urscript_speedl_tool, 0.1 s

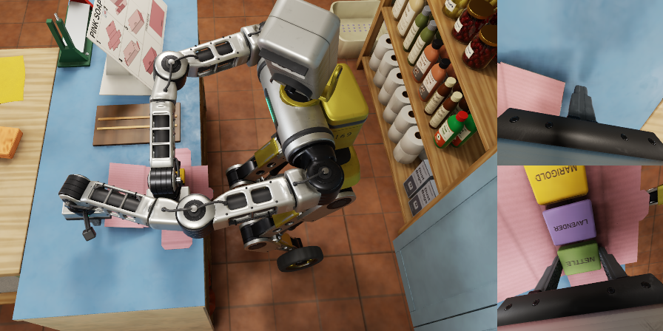R -176 1102 418, 0 100 0, 100 0 8, 63. L -384 1088 383, -7 100 0, -99 -7 -8, 0. Base. Camera 1121, 3 89 46, 100 -3 0

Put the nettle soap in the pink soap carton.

speedl(in_tool([0.000, 0.000, 0.000, 0.00, 0.00, 0.00]), a=5) # right
rq_move(132) # right
speedl(in_tool([0.008, 0.007, 0.001, 0.00, 0.00, 0.00]), a=5) # left
rq_move(255) # left
set_base([0.000, 0.000, 0.00])
